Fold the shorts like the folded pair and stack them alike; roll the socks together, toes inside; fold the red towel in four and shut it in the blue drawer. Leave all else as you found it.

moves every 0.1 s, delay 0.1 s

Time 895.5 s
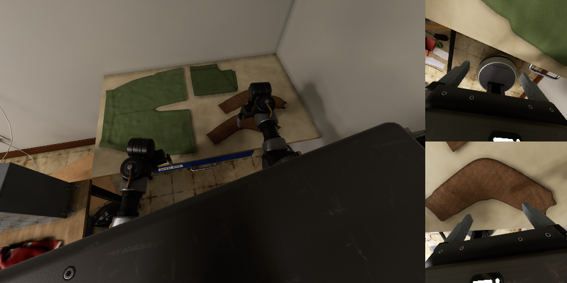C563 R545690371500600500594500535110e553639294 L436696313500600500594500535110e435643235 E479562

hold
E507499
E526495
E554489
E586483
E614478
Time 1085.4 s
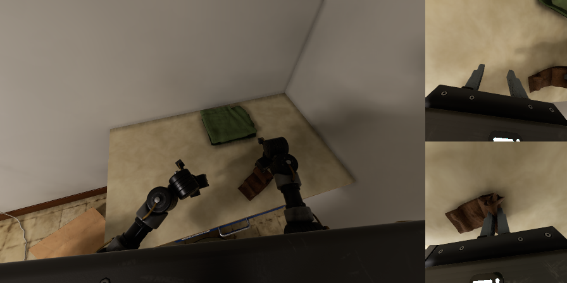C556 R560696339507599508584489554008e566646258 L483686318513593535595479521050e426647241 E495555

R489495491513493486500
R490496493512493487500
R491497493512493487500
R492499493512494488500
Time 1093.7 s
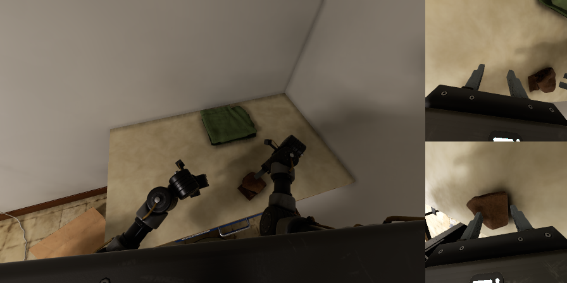C556 R553696334458590488567539563062e547643268 L483686318513593535595479521050e426647242 E495555

R498505501486496512500
R498505500487496511500
R497508498490497508500
R497511497494498505500
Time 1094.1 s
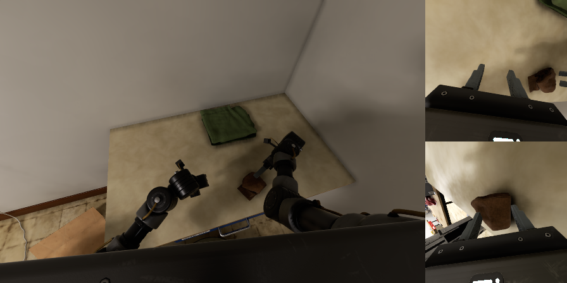C556 R552698334446578469555561557065e552638281 L483686318513593535595479521050e425647241 E495555

R496514496
R496514496
R497510496
hold
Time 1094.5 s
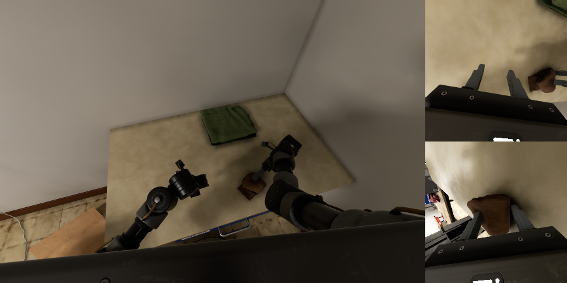C556 R551703333444575466553564555065e553636285 L483686318513593535595479521050e425647241 E495555

hold
hold
R498503498500500500489
R497505497500500500476
R496506495
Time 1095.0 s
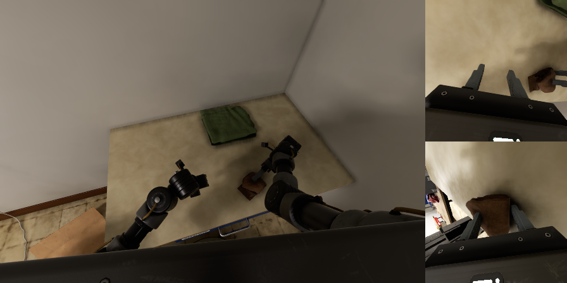C556 R551704333444576466553564556059e553636285 L483686318513593535595479521050e425647242 E495555

R496504496500501500490
R497504497500500500490
R497504497500500500490
R495506495499500500490
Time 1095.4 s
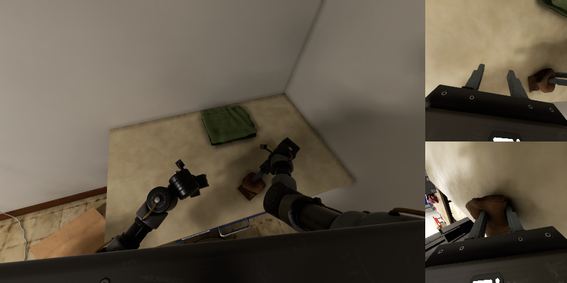C556 R549706331444576466553564556036e552637284 L483686318513593535595479521050e426647242 E495555

R496504496500500500490
R496504496500500501490
R497503497500500501490
R499501499500500500490
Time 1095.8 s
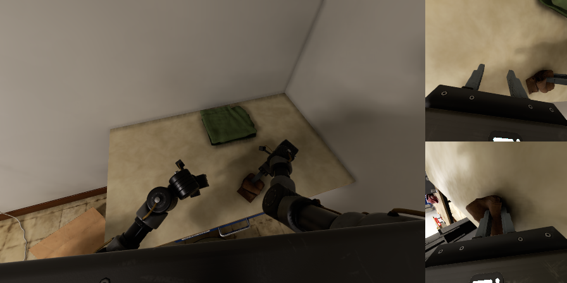C556 R548707330444576467553564555019e551637283 L483686318513593535595479521050e425647241 E495555

R499501500500500500490
R500501500500500500493
R500502500500500500493
R501502501500500500494
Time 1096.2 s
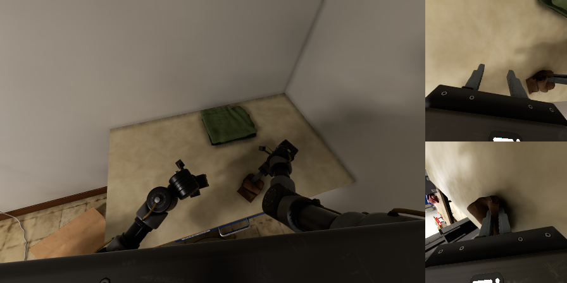C556 R548707330443575466553565555011e551637283 L483686318513593535595479521050e426647242 E495555

R501502501500500499494
R501502501500500499494
hold
hold
R500498500504500496500
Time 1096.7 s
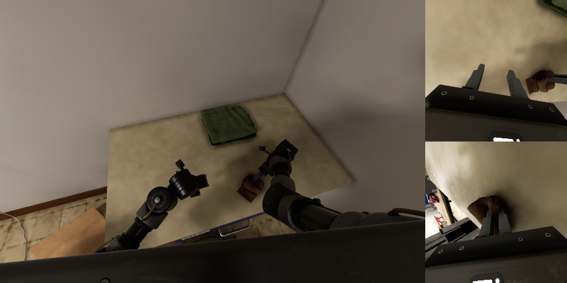C556 R548707330443575466553565555011e551637283 L483686318513593535595479521050e426647242 E495555

R499495499508499493500
R498493497510499492500
R498492497510499492500
R497491497510499491500
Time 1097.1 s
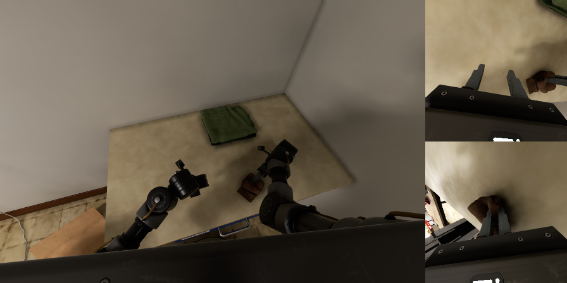C556 R547705329450582472557556560011e548640276 L483686318513593535595479521050e425647241 E495555

R497491498510498490500
R497491497511498490500e500509472
R496491496512498490500
R495492496512498490500
